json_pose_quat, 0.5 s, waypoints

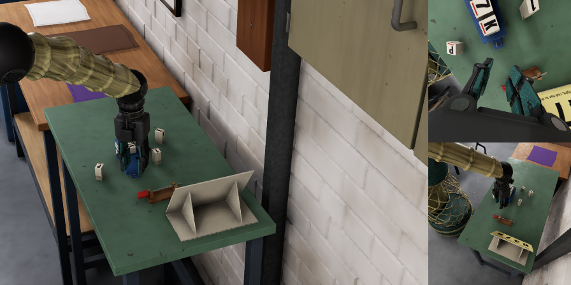R 732 -120 81, 0 0 -100, 81 -59 0, 37. Camera 322 -1646 1166, 32 77 -54, 93 -38 2
{"arm": {"position": [0.732, -0.120, 0.081], "rotation": [0.002, 0.892, 0.453, 0.002], "gripper": 0.037}}

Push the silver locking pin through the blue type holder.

{"arm": {"position": [0.718, -0.185, 0.069], "rotation": [0.002, 0.997, 0.074, 0.000]}}
